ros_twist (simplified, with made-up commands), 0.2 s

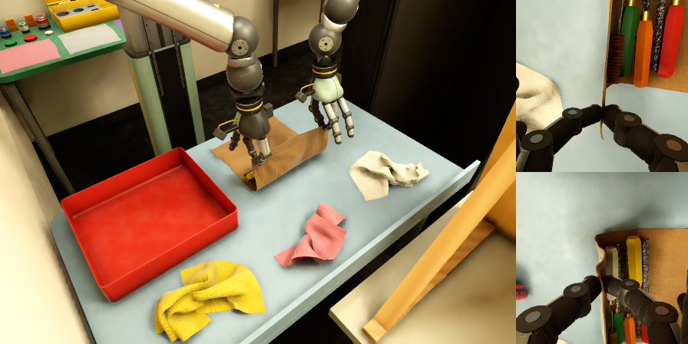R 572 -58 114, 8 6 -100, -100 0 -8, 0, tips 0 -9 145, 23 84 143, 0 6 148, -23 77 145. L 577 166 115, 15 0 -99, -99 3 -15, 0, tips 0 9 144, 23 -78 145, 0 -6 145, -23 -77 145. Base. Camera 1103 -440 714, -58 41 -70, 60 80 -2

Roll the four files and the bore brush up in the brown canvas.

right_twist: {linear: {x: -0.032, y: 0.003, z: 0.018}, angular: {x: 0.00, y: 0.03, z: 0.01}}
right_gripper: {position: 0.000}
right_thumb: {thumb_x: 0.000, thumb_y: 0.000, thumb_z: 0.000}
right_index: {index_x: 0.000, index_y: 0.000, index_z: 0.000}
right_middle: {middle_x: 0.000, middle_y: 0.000, middle_z: 0.000}
right_ring: {ring_x: 0.000, ring_y: 0.000, ring_z: 0.000}
left_twist: {linear: {x: -0.036, y: 0.003, z: 0.016}, angular: {x: 0.00, y: 0.04, z: 0.00}}
left_gripper: {position: 0.000}
left_thumb: {thumb_x: 0.000, thumb_y: 0.000, thumb_z: 0.000}
left_index: {index_x: 0.000, index_y: 0.000, index_z: 0.000}
left_middle: {middle_x: 0.000, middle_y: 0.000, middle_z: 0.000}
left_ring: {ring_x: 0.000, ring_y: 0.000, ring_z: 0.000}
cmd_vel: {linear: {x: 0.000, y: 0.000}, angular: {z: 0.00}}
